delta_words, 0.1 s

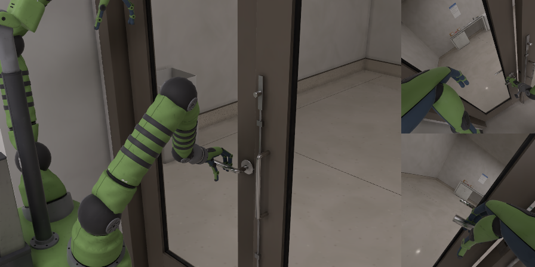R 50 894 1643, 32 91 27, 70 -41 59, 41, tips 15 11 147, 23 68 143, 6 67 143. L -310 317 1682, 0 100 0, -77 0 -64, 118, tips 15 27 141, 23 -110 144, 6 -110 144. Camera 1891, -1 40 91, 100 3 0

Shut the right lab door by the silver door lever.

R left 24 down 1 near 15 tipaway 0 open 2t500500500i500502500m500503501 L right 0 tipaway 0
